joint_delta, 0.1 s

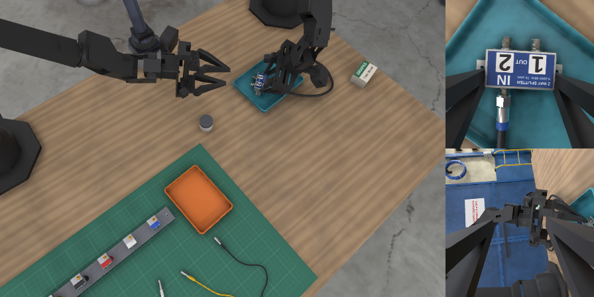R joints 74 19 113 29 -38 -111, 276 60 162, 55 83 -13, -8 -11 -99, 46. L joints 36 13 118 26 58 59, 280 215 20, -31 -24 -92, -63 77 1, 54. Camera 594 -209 701, -30 28 -91, 60 80 5

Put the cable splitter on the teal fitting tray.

L500500500500500500495
